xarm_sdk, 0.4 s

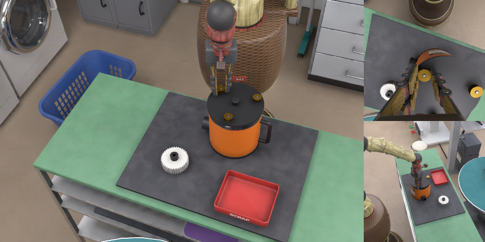R 490 -62 1079, 0 0 -100, -8 100 0, 25. Base. Camera 1472 -16 2124, -62 -12 -78, -10 99 -7
arm.set_servo_cartesian([490.3, -61.6, 1079.0, -179.9, 0.1, -175.6])
arm.set_gripper_position(162)
base.move(0.0, 0.0, 0.0)

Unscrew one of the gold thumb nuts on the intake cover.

arm.set_servo_cartesian([490.3, -61.9, 1079.5, -179.9, 0.1, -164.1])
arm.set_gripper_position(100)
